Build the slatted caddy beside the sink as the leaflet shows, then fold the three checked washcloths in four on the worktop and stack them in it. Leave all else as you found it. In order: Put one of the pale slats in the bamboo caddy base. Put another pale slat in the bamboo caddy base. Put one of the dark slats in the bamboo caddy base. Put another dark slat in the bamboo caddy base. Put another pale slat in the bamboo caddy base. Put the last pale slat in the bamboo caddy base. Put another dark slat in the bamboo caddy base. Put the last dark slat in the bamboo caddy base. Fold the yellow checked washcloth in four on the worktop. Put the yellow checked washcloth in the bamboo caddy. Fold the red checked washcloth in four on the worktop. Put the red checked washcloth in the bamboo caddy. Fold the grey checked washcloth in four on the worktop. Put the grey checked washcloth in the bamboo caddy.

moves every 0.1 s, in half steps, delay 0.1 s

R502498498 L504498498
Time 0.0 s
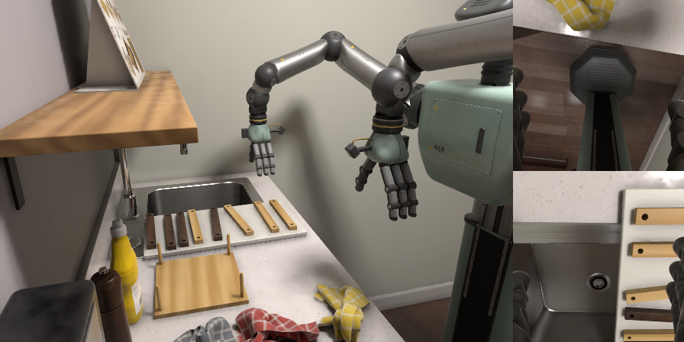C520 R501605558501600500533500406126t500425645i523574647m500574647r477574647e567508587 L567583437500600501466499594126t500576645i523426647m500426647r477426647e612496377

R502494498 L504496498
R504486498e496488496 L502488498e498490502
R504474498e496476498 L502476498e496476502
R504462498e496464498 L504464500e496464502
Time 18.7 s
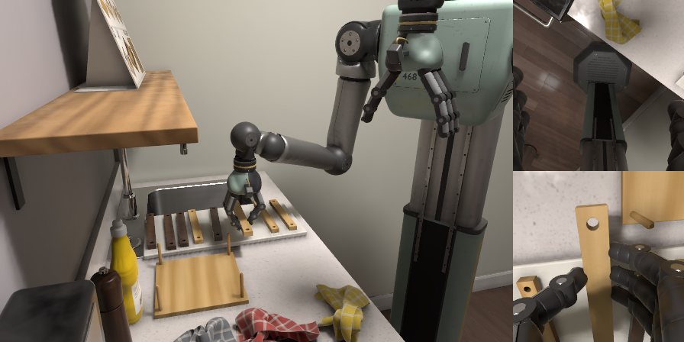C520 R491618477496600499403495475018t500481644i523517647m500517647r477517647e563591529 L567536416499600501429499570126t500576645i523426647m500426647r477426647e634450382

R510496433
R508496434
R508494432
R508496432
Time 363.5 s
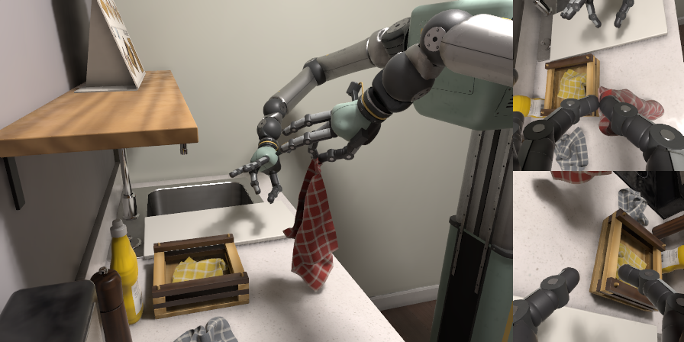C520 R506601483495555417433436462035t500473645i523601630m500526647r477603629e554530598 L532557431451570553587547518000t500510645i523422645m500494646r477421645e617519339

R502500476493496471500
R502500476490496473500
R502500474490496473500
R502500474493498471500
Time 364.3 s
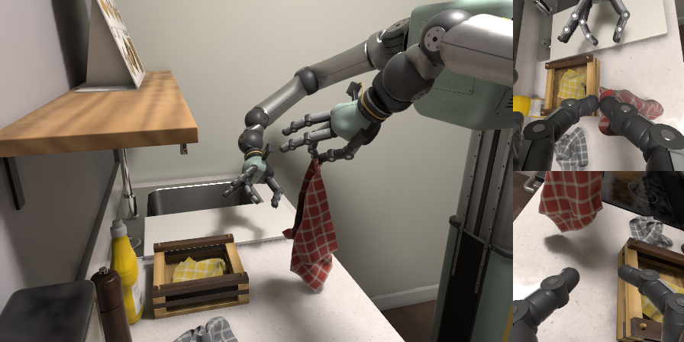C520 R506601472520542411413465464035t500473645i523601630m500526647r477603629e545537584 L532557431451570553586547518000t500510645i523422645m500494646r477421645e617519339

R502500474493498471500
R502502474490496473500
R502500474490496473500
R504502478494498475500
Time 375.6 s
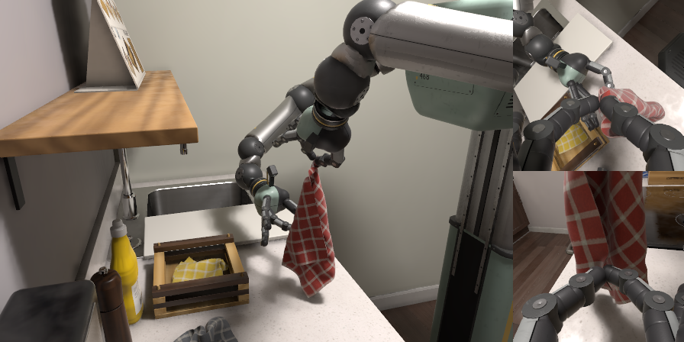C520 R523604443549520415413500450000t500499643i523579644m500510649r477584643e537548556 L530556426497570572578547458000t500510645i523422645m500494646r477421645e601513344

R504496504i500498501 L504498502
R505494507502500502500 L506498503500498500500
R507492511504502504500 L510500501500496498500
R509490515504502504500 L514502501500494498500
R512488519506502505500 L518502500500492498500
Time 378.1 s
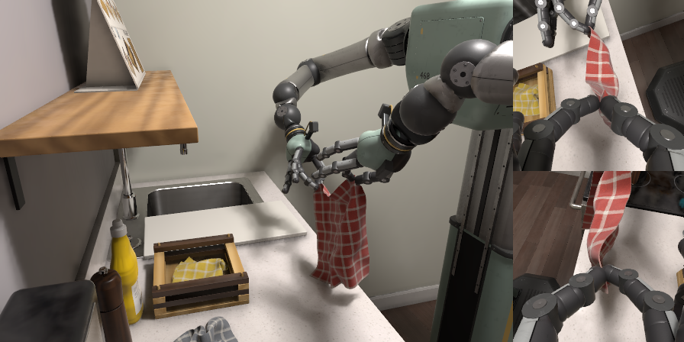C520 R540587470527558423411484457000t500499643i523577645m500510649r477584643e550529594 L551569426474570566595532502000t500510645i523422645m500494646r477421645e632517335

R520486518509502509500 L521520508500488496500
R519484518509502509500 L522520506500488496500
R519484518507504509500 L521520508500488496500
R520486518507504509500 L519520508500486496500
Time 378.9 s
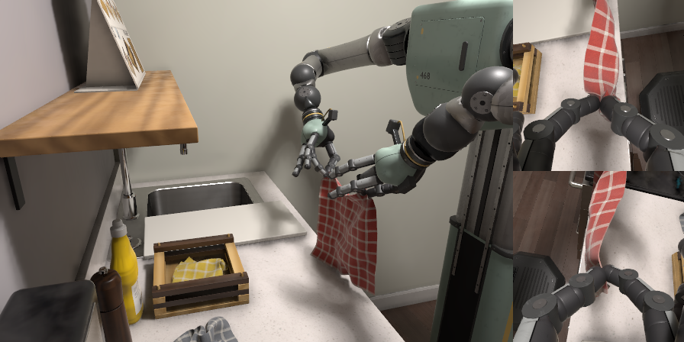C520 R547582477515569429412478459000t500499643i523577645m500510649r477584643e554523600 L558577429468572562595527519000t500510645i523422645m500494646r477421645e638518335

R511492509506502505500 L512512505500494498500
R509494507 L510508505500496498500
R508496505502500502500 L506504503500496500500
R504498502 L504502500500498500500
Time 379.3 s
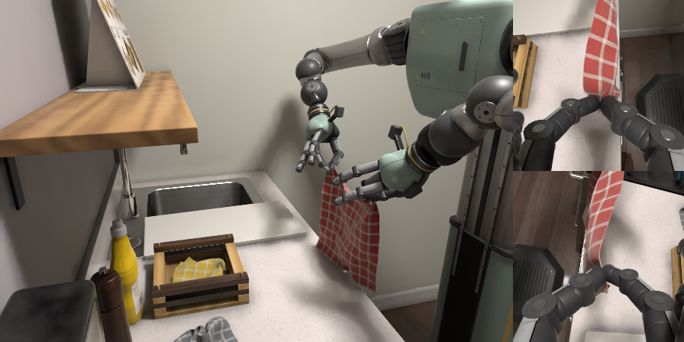C520 R549581479512572432412477459000t500499643i523577645m500510649r477584643e555522601 L560580430466572560594525523000t500510644i523422645m500494646r477421645e639518335

hold
hold
L502498502
hold
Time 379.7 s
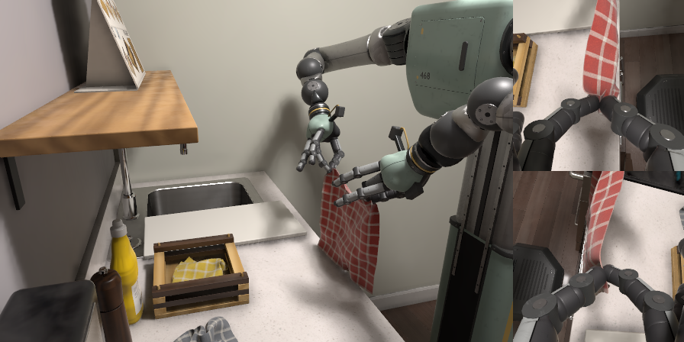C520 R549581479512572432412476459000t500499643i523577645m500510649r477584643e555521601 L561580430466572560594525524000t500510644i523422645m500494646r477421645e639518335

hold
hold
hold
L504500500
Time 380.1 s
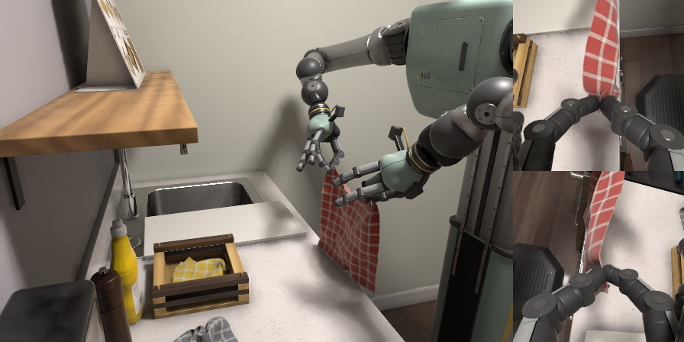C520 R549581479512572432412476459000t500499643i523577645m500510649r477584643e555521601 L561580430466572560594525524000t500510644i523422645m500494646r477421645e639518335

R504504502 L506504501
R508510503 L508508501500500498500
R512518505502502498500 L510516501500500496500
R512524505 L512526503500500496500
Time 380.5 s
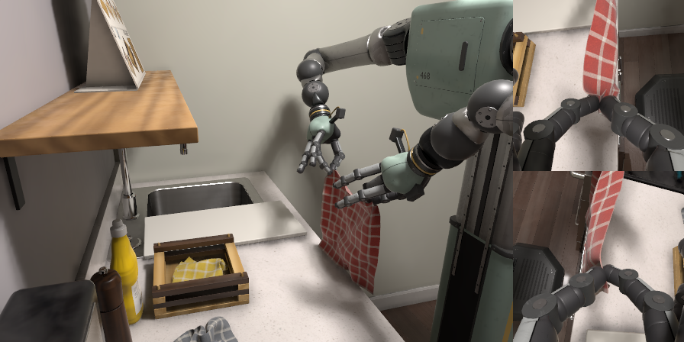C520 R550582479512572432412477459000t500499643i523577645m500510649r477584643e555522601 L562582430466572560594524524000t500510644i523422645m500494646r477421645e639519335

R512532505502500498500 L514534503500498496500
R512538505502500498500 L512538501
R506542503504502500500 L506540501498498498500
R500540500504502502500 L500538500496500498500
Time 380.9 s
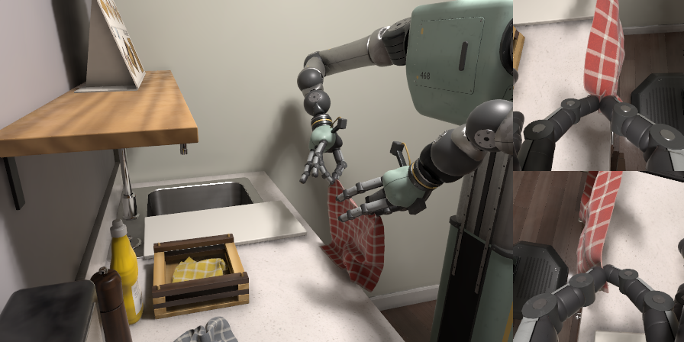C520 R552590480513573433411479459000t500499643i523577645m500510649r477584643e556524601 L564590431468573560594521525000t500510644i523422645m500494646r477421645e640521336

R488534497504502502500 L488534497494500499500
R482532496504502502500 L480532496494498499500
R474528494506502505500 L474528494494498501500
R469524491506502505500e478508478 L471524491494498501500
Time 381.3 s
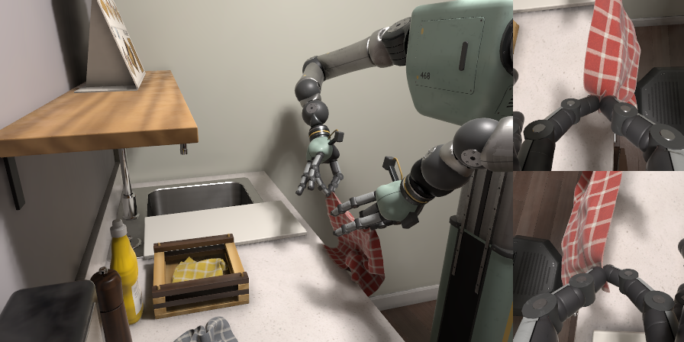C520 R549598479511576436411479460000t500499643i523577645m500510649r477584643e555528599 L560597430468576557594521525000t500510644i523422645m500494646r477421645e636525337

R467522491504502504500 L467522491494498501500e467514507
R465522491503502506500 L465522491492498501500
R467522491505502507500 L466522493
R467522491 L466522493494500501500
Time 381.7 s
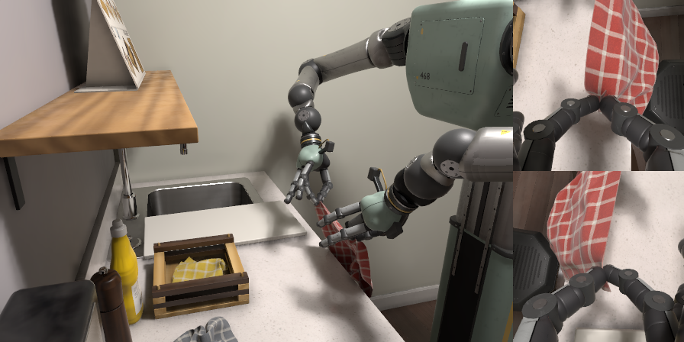C520 R540604477507578438412476460000t500499643i523577645m500510649r477584643e550531593 L552603427467578553594523525000t500510644i523422645m500494646r477421645e629530339

R467522491504502504500 L467524491494498501500
R467522491506502505500 L467522491494498501500
R465522491506502505500 L466522493494498501500
R465522491503502506500 L464522493492498501500
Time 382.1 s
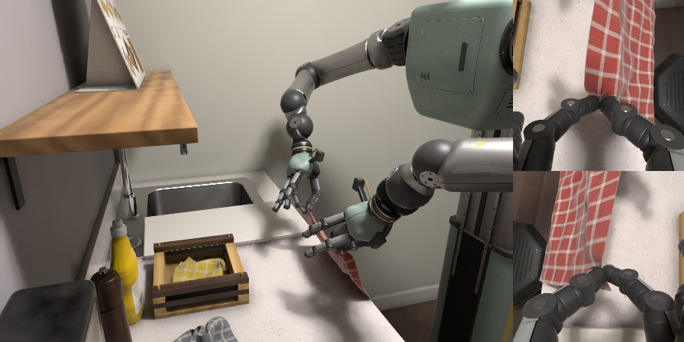C520 R533608475505580441412476460000t500499643i523577645m500510649r477584643e547533589 L545608426466580550594525525000t500510644i523422645m500494646r477421645e624533340

R465520491503502506500 L464520493
R464518493504502504500 L463516491494500501500
R463514491504502504500 L463514489494498503500
R461512490501500506500 L463512491496498504500
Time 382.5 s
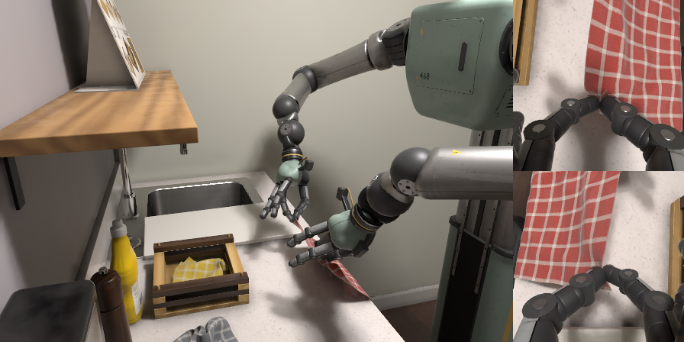C520 R524613473501582443412474460000t500499643i523577645m500510649r477584643e544536583 L535613423464582545593527525000t500510644i523422645m500494646r477421645e617537343

R461508490501500506500e484498478 L461510490496500504500
R461506490501502506500 L461508490496500504500
R461506490 L461508490496498504500
R461508490502502504500 L461506488496498504500e469502513
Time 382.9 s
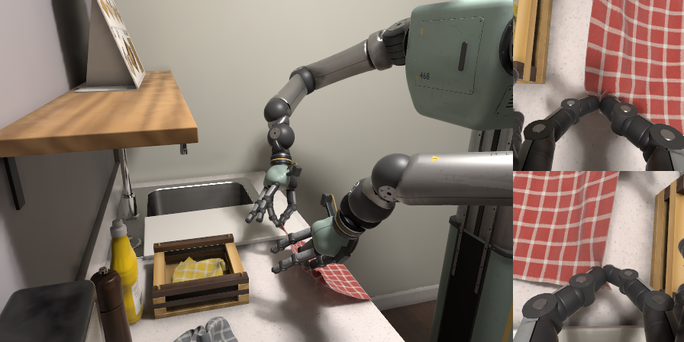C520 R516615471498582443413471460000t500499643i523577645m500510649r477584643e542536580 L528615421463582543593529524000t500510644i523422645m500494646r477421645e613538345

R459508490501502506500 L459506490496498504500e467500513
R461508490501502506500 L459506490496498504500
R461506490501500506500 L461506490
R463506489 L463506491496500504500
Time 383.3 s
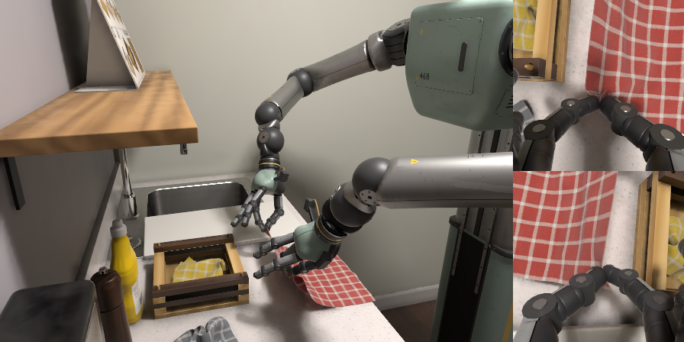C520 R505618468495583444414468460000t500499643i523577645m500510649r477584643e538537574 L517617418461583540592532525000t500510644i523422645m500494646r477421645e606539349

R467506491500502504500 L467506491
R470504493500502504500 L471506491496498502500
R478502496502502504500 L478502496498498502500
R488500497 L488500499
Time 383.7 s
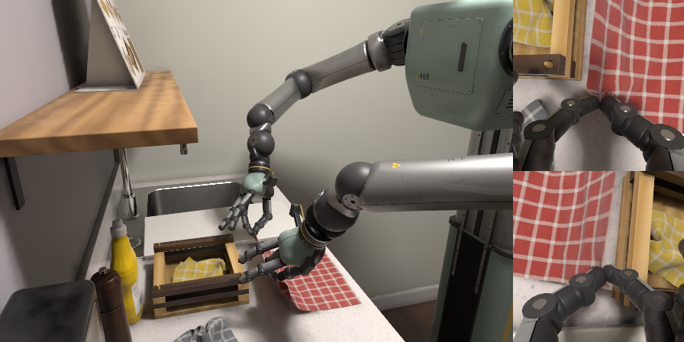C520 R499619466493583444414466461000t500499643i523577645m500510649r477584643e537538571 L511619417459583538591533524000t500510644i523422645m500494646r477421645e603540351

R496500500
L500498500
R502498500 L502498500
hold
hold
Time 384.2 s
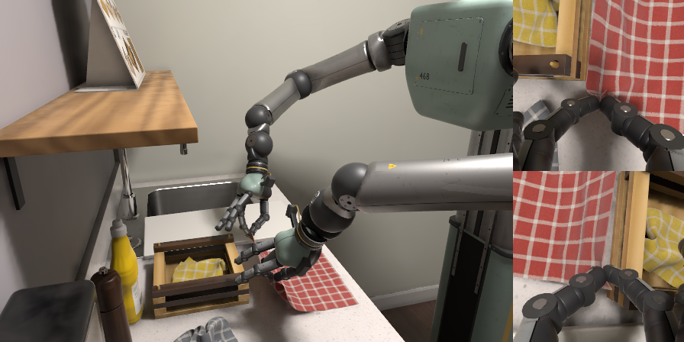C520 R497619466492583445415466461000t500499643i523577645m500510649r477584643e536538570 L509619416459583538591534524000t500510644i523422645m500494646r477421645e602540351

R506498503 L506498503
R512496503500500502500 L512496503498500502500
R520494506498502502500 L518494506
R525494508498504504500 L524492506498502502500
R531494509500504504500e508496519 L529492509500502504500
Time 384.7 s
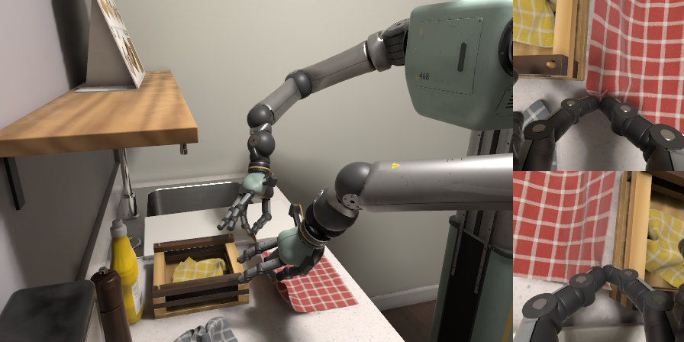C520 R499619466491583445415465462000t500499643i523577645m500510649r477584643e537538571 L511618417458583537591535524000t500510644i523422645m500494646r477421645e603540351

R535494509500504504500 L531492509500502504500
R537492509500506504500 L533492509498502504500
R537494511500506502500 L533490509498502504500
R535492511498504504500 L533490511498502504500
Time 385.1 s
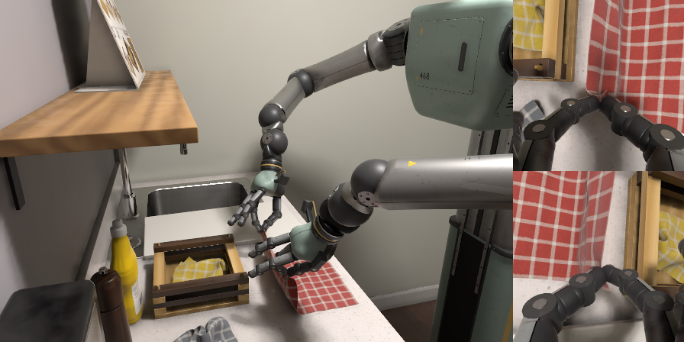C520 R507618469486582445414462465000t500499643i523577645m500510649r477584643e541538578 L518617419457582537590538522000t500510644i523422645m500494646r477421645e609539348

R535492509498504504500 L533492511498502504500
R537496509500504504500 L533496511498502504500
R535496509500504504500 L533498509498502504500
R537502509500504504500 L534502507497500506500e519496492
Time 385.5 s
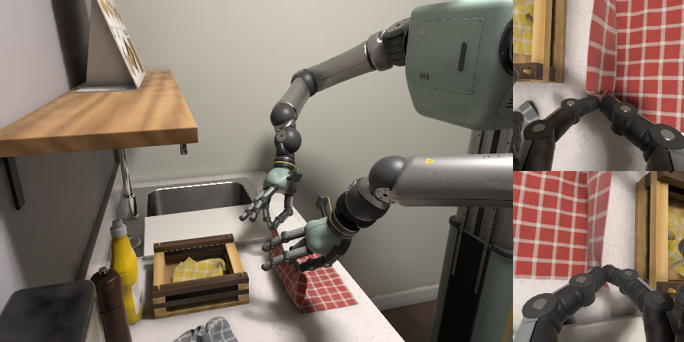C520 R514616471482581445414460468000t500499643i523577645m500510649r477584643e544538582 L525615421455582536589541520000t500510644i523422645m500494646r477421645e613539346

R537506509499506506500 L533506509499500506500
R535508509497506508500 L534510507499500506500
R535510509497504508500 L534512507497500508500
R533512509499504506500 L534512507497500508500
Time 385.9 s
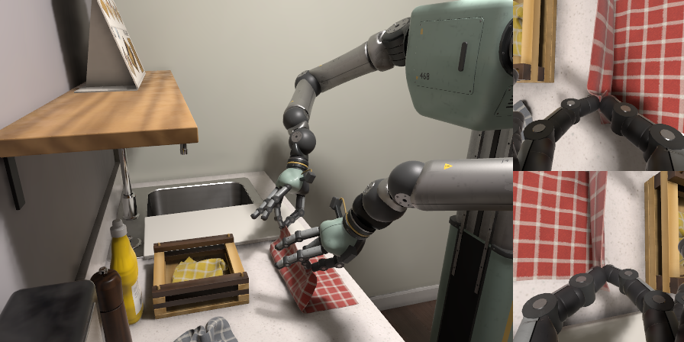C520 R522618472477580445415455472000t500499643i523577645m500510649r477584643e549541586 L532617422451580535587545519000t500510644i523422645m500494646r477421645e619539344

R533514509499504506500e513508509 L531510509497500506500
R534514507499504508500 L530512507497498506500
R534514507499504508500 L532514507497498508500
R534516507497504508500 L532516507497500508500
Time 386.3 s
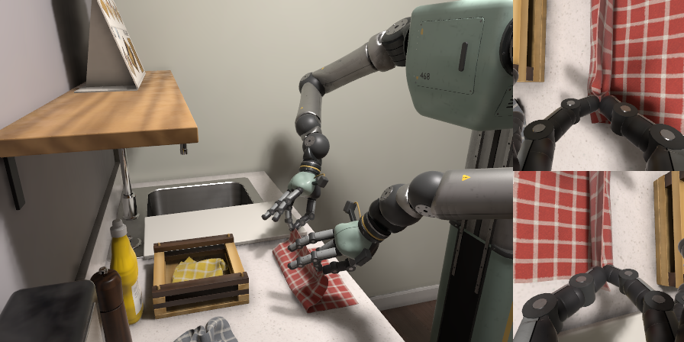C520 R527621474472579445416452474000t500499643i523577645m500510649r477584643e551542588 L537620424448579533585549519000t500510644i523422645m500494646r477421645e623540344

R533518509497504508500 L530518507497500506500
R531520509499504508500 L528520506497498506500
R530522507499504508500 L528520506499498506500
R528522504499504506500 L526520506499500506500
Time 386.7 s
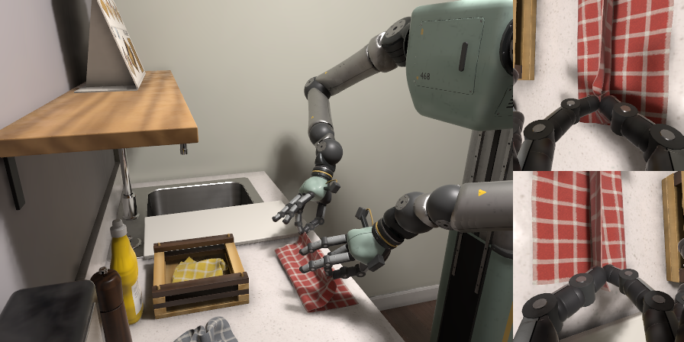C520 R534625475466576445418447477000t500499643i523577645m500510649r477584643e556546591 L543624425444577531583553518000t500510644i523422645m500494646r477421645e628543344

R524518504499504506500 L522518506497500506500
R522518506 L518518504497500506500
R520518506500502504500 L516516503
R514516503 L512514503
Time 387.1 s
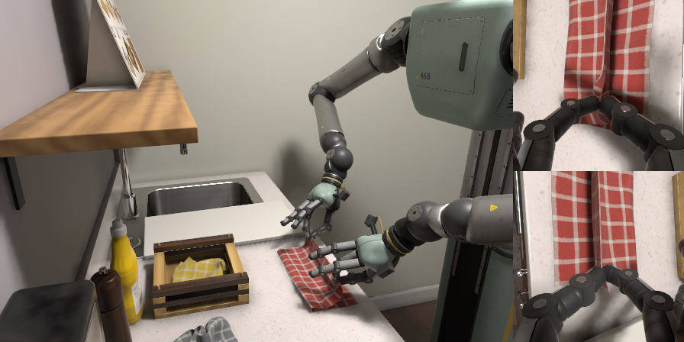C520 R539630476462575446420444478000t500499643i523577645m500510649r477584643e561551591 L548629426441575530581557518000t500510644i523422645m500494646r477421645e633545345

R510514503500500504500 L510512503500500502500
R506508503 L506508503
R506504501 L504504502500500502500
R504500500
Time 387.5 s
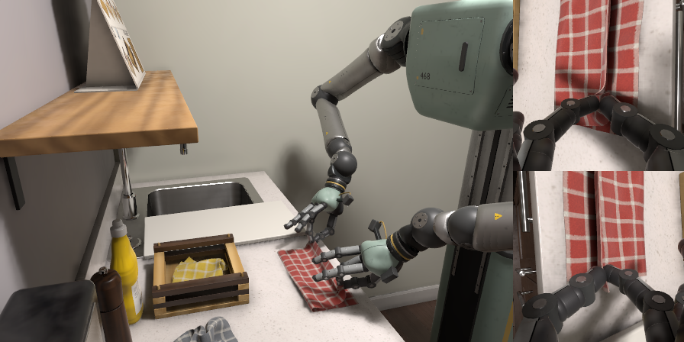C520 R541632477461574446421442479000t500499643i523577645m500510649r477584643e562553591 L549631426440574530580557518000t500510644i523422645m500494646r477421645e633547345

L504500500
hold
hold
hold
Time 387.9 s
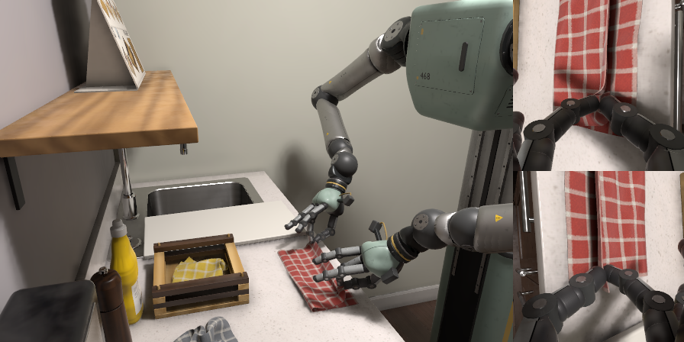C520 R541632477461574446421442479000t500499643i523577645m500510649r477584643e562553591 L550631426440574530580558518000t500510644i523422645m500494646r477421645e634547345

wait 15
Rt500521486i500502499m500459471 Lt500476486i500498500m500536475r500499499
Rt500506495i500511494m500477485r500512492 Lt500490494i500490495m500518488r500490494
Rt500485501i500520488m500502496r500516488 Lt500508499i500482490m500494498r500483489
Rt500477502i500518489m500514498r500515489 Lt500515500i500486492m500483500r500483489
Rt500475502i500513491m500516499 Lt500517501i500487491m500480501r500487491
Ri500508493r500507494 Lt500512502i500491492m500485502r500492494
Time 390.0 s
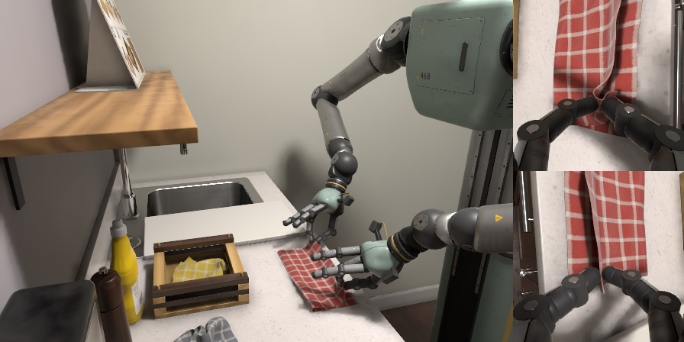C520 R541632477460574446421442479014t500485645i523596635m500516646r477597634e562553591 L550631426440574530580558518015t500518644i523406636m500485645r477404635e634547345

Rt500493500m500505500r500504496 Lt500505501i500493494m500495501r500495496
Ri500503497r500503497
Rt500501500m500499500r500503497
R504496502 L500496500
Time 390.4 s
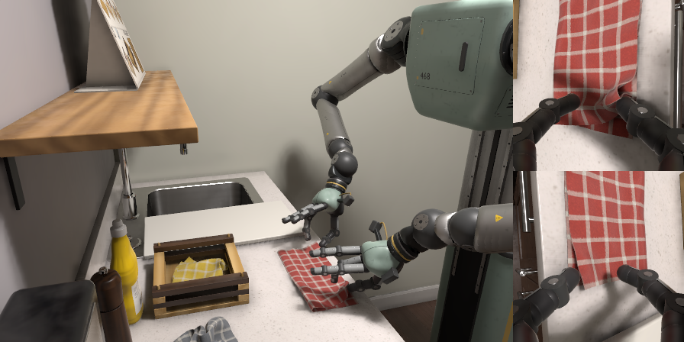C520 R541632477460574446421442479034t500473645i523602629m500525646r477599632e562553591 L550631426440574530580558518032t500526645i523398630m500475647r477398629e634547345

R504494502 L502494500
R506492503 L504492500
R508488505r500504496 L508490499
R509484509 L510486499
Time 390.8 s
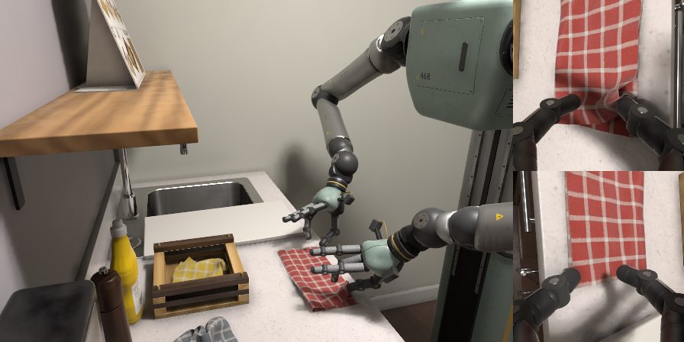C520 R542632477460574446421442479032t500474645i523602629m500524646r477600632e563552591 L550630426440574530580558517032t500526645i523398629m500476647r477397629e634546345

R509480513e497482512 L512482499500500498500
R507476513500500498500 L514478497500502496500
R503474514500498496500 L512474495499506494500
R501472514501496494500 L508472497499510490500
